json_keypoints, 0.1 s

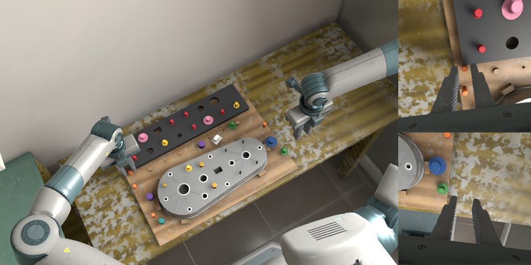R 439 -284 114, 0 0 -100, 0 -100 0, 28. L 639 257 55, 0 0 -100, 0 -100 0, 22. Base. Camera 52 203 1292, 42 -16 -89, -48 -87 -8
{"right": {"points": [438.7, -284.3, 234.1, 438.8, -260.2, 114.1, 438.7, -308.6, 114.1]}, "left": {"points": [639.5, 256.5, 175.3, 639.4, 235.4, 55.3, 639.5, 277.8, 55.3]}, "base": [0.0, 0.0, 0.000]}

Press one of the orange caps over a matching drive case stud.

{"right": {"points": [438.8, -284.3, 234.1, 438.9, -260.1, 114.1, 438.8, -308.5, 114.1]}, "left": {"points": [639.4, 255.9, 160.3, 639.5, 234.8, 40.2, 639.5, 277.2, 40.3]}, "base": [-0.1, -0.1, 0.000]}
